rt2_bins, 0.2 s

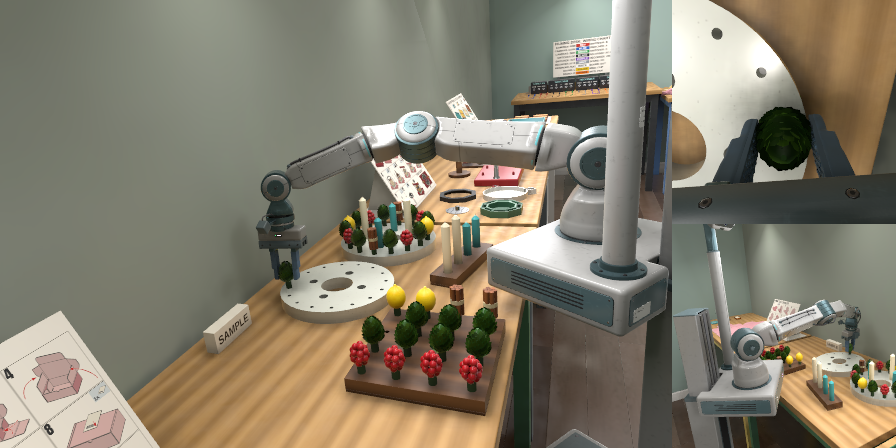R 536 524 67, -5 7 -100, 73 69 1, 39. Base. Camera -548 968 559, 83 -46 -31, -52 -85 -12

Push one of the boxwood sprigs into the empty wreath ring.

0 128 128 128 128 128 128 254 128 128 128
